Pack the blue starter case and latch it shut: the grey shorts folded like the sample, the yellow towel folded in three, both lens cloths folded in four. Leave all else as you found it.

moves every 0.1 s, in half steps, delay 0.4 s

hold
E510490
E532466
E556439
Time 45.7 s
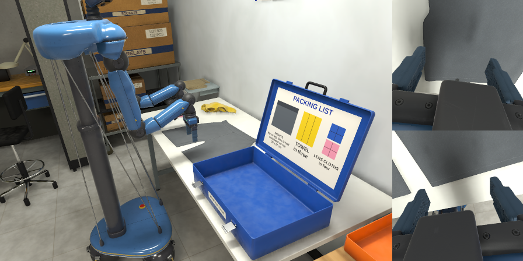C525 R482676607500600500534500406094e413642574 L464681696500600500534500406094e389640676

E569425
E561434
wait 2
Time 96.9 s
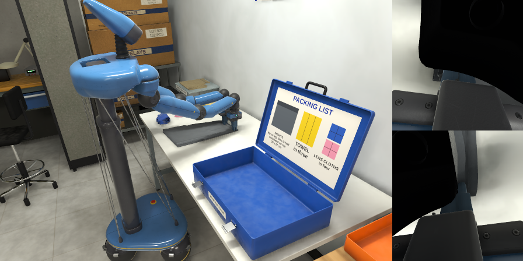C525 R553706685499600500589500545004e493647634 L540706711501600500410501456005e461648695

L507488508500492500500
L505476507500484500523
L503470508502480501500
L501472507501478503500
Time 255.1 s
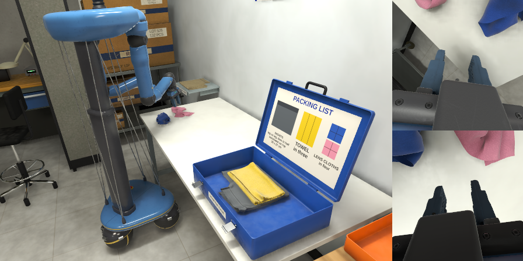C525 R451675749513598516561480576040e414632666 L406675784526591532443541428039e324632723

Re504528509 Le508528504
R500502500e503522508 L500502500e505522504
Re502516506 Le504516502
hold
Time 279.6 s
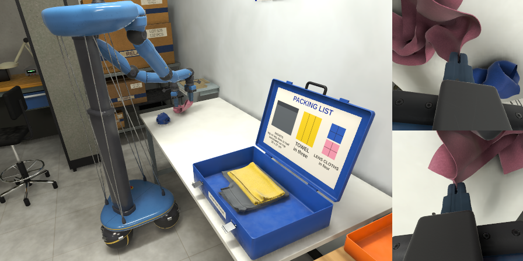C525 R478680782499600501433499574002e440604713 L448687771500600500480500402002e376604743

R498478504507510500500 L491476504505490497500
R497468507511514498500 L486464505508486494500
R496460508513518498500 L482454505512482492500
R493456507515520497500 L479450505514478493500
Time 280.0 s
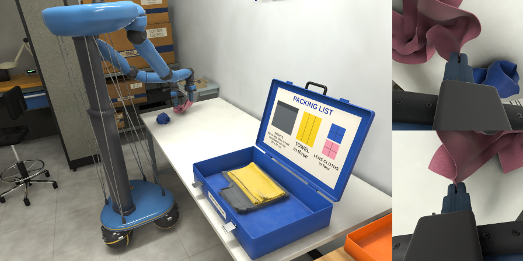C525 R478679782499600502434498575002e440604712 L447685771501600502482502402002e375605743

R493454507515520497500 L477448506514476493500
R493456507516522499500 L477448506513478491500
R493458507516522499500 L475450505513478491500
R495456506515520497500 L473452504513476491500
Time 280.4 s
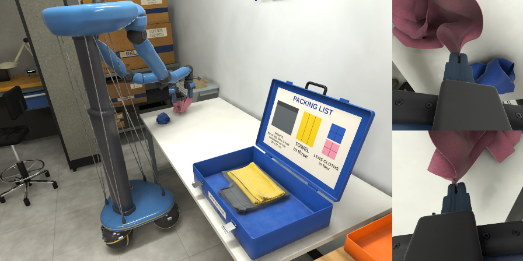C525 R477670784502599512444491583002e437609707 L444676773506599510496511401002e366612739

R493456505515520497500 L474452501513476491500
R492456503516520499500 L474452501513478494500
R491456501516518499500 L473452499513482494500
R490456500513514498500 L472454498514486495500
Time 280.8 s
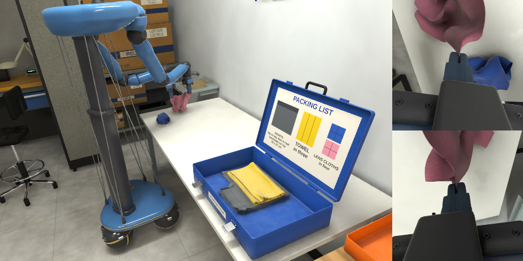C525 R476661785507597523458482589002e434613702 L438664774510597522514520403002e357616735

R488454501513506498500 L472454498515492497500
R486454500513502498500 L471452496515498497500
R482452498513500498500 L468452495513500498500
R479452495514500500500 L467450494513500498500
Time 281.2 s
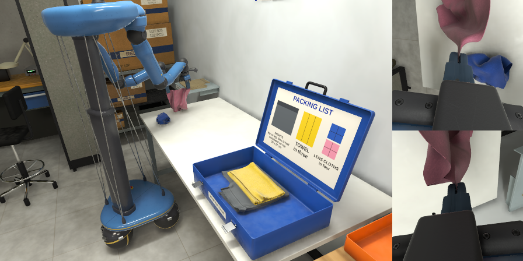C525 R474651786512594533470472591002e431615698 L432654773511594533529529409002e352619732

R477452494514500500500 L464452490513500498500
R475454495513500498500 L463454492514500500500
R474458494513500498500 L463458492514500500500
R471460493513500498500 L461462493513500498500
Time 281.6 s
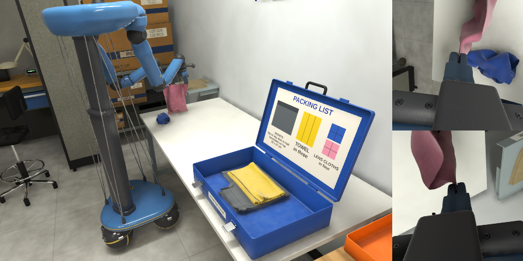C525 R470640785513589543470462588002e428617694 L425643772513589543530538412002e346621729

R470466491513500498500 L461468493513500498500
R468472493513500498500 L458474492513500498500
R467478494510502500500 L456476492510500500500
R464478493507502500500 L456480492507500500500
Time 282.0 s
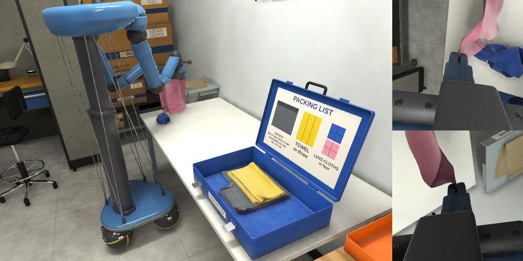C525 R464631783514584552470454583002e425619690 L417633770514584552530546417002e340622726

R461480493507500500500 L454482493506500501500
R457482493 L451482495506500501500
R452484494504500499500 L449484496506500501500
R448486494506500501500 L446486496507500500500
